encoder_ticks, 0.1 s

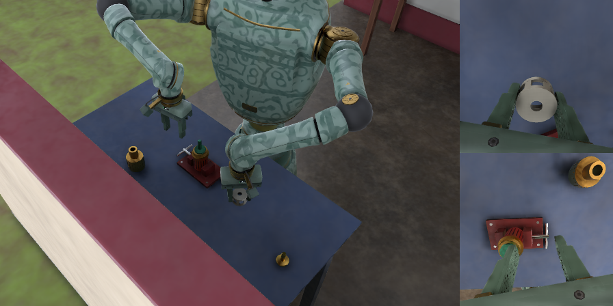R joints 120 28 -112 106 -100 90 -129, 453 -111 183, 0 -1 -100, -9 -100 1, 48. L joints 105 29 -114 91 -106 81 -110, 514 146 80, 0 -2 -100, 55 -83 1, 44. Torso joints 322. Base. Camera 1171 455 1099, -59 -31 -75, -47 88 1
3412,2369,774,3255,906,3067,578,48,3243,2377,750,3087,841,2973,797,44,322,0,0,2048

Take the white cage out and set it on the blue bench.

3402,2308,805,3260,913,3065,649,45,3191,2375,737,3053,822,2927,796,42,322,0,0,2048
